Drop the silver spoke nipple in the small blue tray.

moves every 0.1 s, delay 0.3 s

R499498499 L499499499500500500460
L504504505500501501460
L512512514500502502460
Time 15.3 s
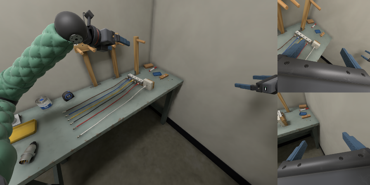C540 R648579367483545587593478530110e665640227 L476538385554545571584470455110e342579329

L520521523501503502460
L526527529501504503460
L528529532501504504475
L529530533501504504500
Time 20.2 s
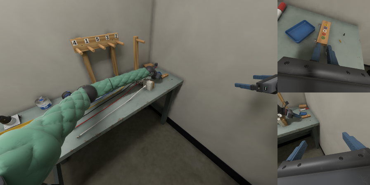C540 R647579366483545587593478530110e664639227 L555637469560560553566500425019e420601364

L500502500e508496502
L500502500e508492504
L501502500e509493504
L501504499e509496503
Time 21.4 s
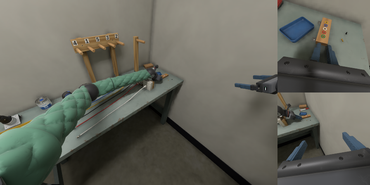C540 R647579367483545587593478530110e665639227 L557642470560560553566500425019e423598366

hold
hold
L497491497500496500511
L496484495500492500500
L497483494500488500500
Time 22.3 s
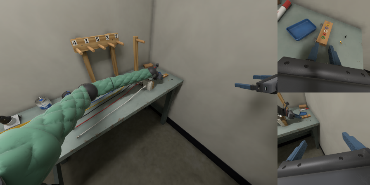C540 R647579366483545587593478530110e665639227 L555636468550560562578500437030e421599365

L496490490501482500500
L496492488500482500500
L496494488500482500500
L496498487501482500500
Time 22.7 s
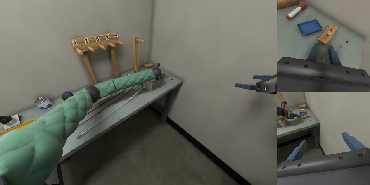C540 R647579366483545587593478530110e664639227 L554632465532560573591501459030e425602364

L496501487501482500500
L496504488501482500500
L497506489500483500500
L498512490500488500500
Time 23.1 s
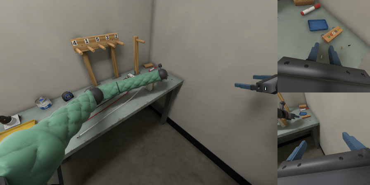C540 R647579367483545587593478530110e664639227 L552632460512559580599500485030e431606364

L498516492500494500500
L498512495
hold
L499498499
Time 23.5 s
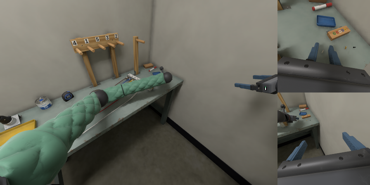C540 R647579367483545587593478530110e664639227 L551637456498559581600500503030e436610362

hold
L500499499500500500492
L500500501
L500501501
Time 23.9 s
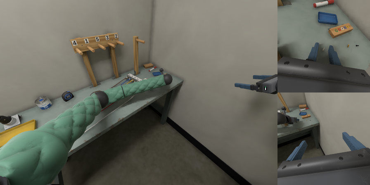C540 R647579366483545587593478530110e664639227 L551638456498559581600500503030e436610362

L500502501
L500503501501500500500
L499503502
L499503502
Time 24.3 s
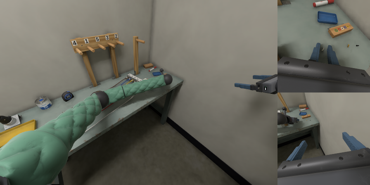C540 R647579367483546587593478530110e664639227 L552639457498559581600500503022e437611362

L499503502
L500504501
L500503501
L499498499
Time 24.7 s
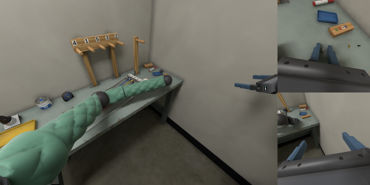C540 R647579367483545587593478530110e664639227 L552642458497558581600500503022e438611361

hold
hold
hold
hold
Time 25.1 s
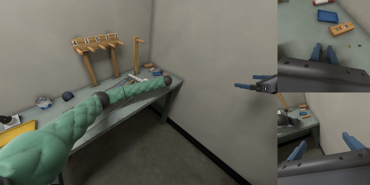C540 R647579367483546587593478530110e664639227 L552642458497558581600500503022e438611361

hold
L499498499500500500478
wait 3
L499499499
hold
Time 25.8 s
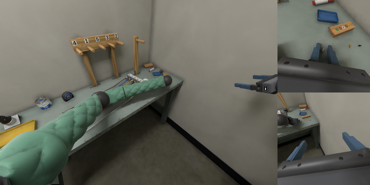C540 R647579367483545587593478530110e664639227 L552642458497559581600500503008e438611361

hold
L499489500
L499478505
L498472519
L497475534500501499500
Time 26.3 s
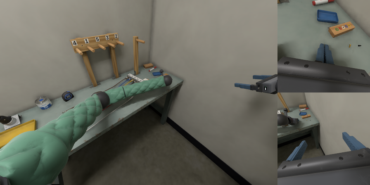C540 R647579367483545587593478530110e664639227 L552642458497559581600500503003e438611362

L497485544501502499500
L496494548
L496502550501502500500
L496506547
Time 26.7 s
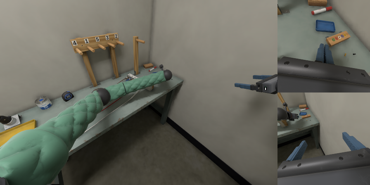C540 R647579367483545587593478530110e664639227 L551632469498559581600500502003e442603365

L496511537501501500500
L497513527
L498513516501501499500
L499511507
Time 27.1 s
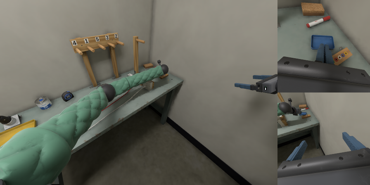C540 R647579366483546587593478530110e664639227 L550634489500558581600500500003e452599366

L498507502501500500500
L499501500
hold
hold
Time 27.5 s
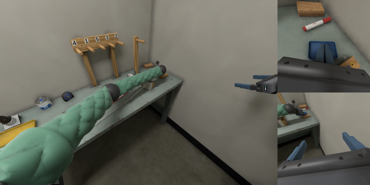C540 R647579366483546587593478530110e664639227 L550640496501557582600499499003e456599365

L499498499500500500523
hold
hold
L499498498
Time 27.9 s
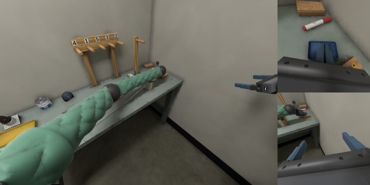C540 R647579366483545587593478530110e664639227 L550640496500557582600500500004e456599365

L499497498
L498490495
L497481490
L495471483
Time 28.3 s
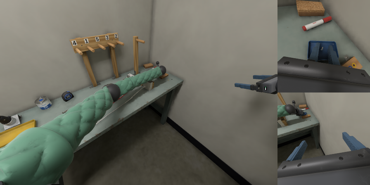C540 R647579366483545587593478530110e664639227 L550640496500557582600500500026e456599365

L494464478
L495461475
L495463474
L496471477
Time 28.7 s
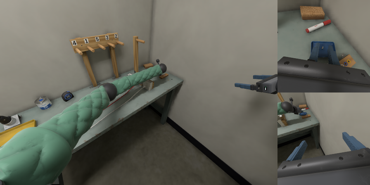C540 R647579366483545587593478530110e664639227 L548630490501557582600500500026e448598366

L497480483
L498489490
L499495496
L499498499
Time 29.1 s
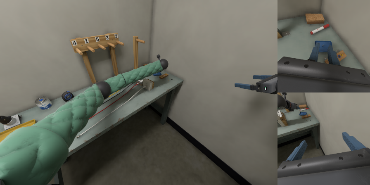C540 R647579366483545587593478530110e664639227 L547617481500557582600500499026e440596367

hold
hold
hold
hold
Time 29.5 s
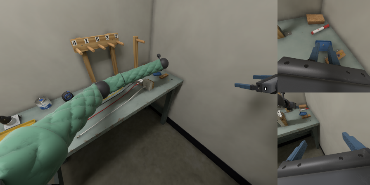C540 R647579366483546587593478530110e664639227 L547617480500557582600500500026e440595367

hold
hold
hold
hold
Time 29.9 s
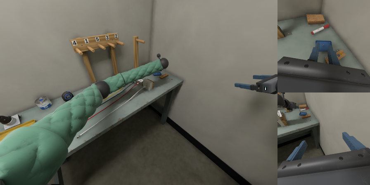C540 R647579366483545587593478530110e664639227 L547616480500557582600500500026e440595367

hold
hold
hold
hold
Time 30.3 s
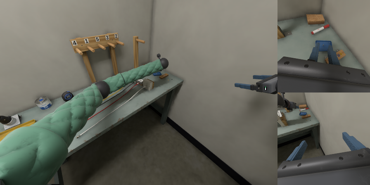C540 R647579366483545587593478530110e664639227 L547616480500557582600500500026e440595367

done
